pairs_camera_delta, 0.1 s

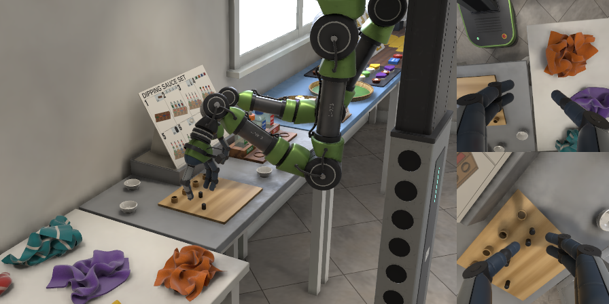R -53 30 2101, 6 91 42, 94 -20 28, 40, tips 0 -29 145, 12 28 146, -12 28 146. L -80 106 1679, 1 92 40, -64 32 -70, 59, tips 0 38 145, 12 -38 146, -12 -38 146. Base. Camera 968, -1 -92 -40

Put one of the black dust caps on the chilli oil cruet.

R: position x=+0 y=+1 z=+0 rotation rx=+0.0 ry=+0.0 rz=+0.1 grip=-1 thumb thumb_x=+0 thumb_y=+0 thumb_z=+0 index index_x=+0 index_y=+0 index_z=+0 middle middle_x=+0 middle_y=+0 middle_z=+0 | L: position x=+0 y=+2 z=+1 rotation rx=+0.0 ry=-0.1 rz=+0.0 grip=+1 thumb thumb_x=+0 thumb_y=+0 thumb_z=+0 index index_x=+0 index_y=+0 index_z=+0 middle middle_x=+0 middle_y=+0 middle_z=+0 | base forward=+0 left=+0 turn_left=+0.0
